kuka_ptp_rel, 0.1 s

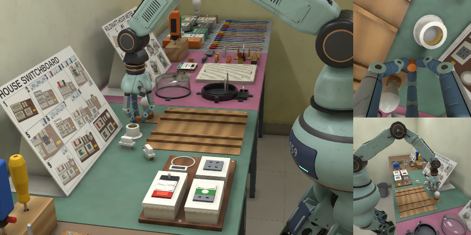R joints 36 47 85 6 41 -15, 451 -341 37, 1 -1 -100, 90 -43 1, 15, tips 0 -16 147, 14 7 146, -13 8 147. Torso joints 285. Base. Camera 613 1020 611, -19 -90 -39, -98 22 -3

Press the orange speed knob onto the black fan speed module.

PTP_REL {A1 -1.60, A2 -2.94, A3 3.10, A4 -0.24, A5 -0.27, A6 1.75}
GRIP(0.4)
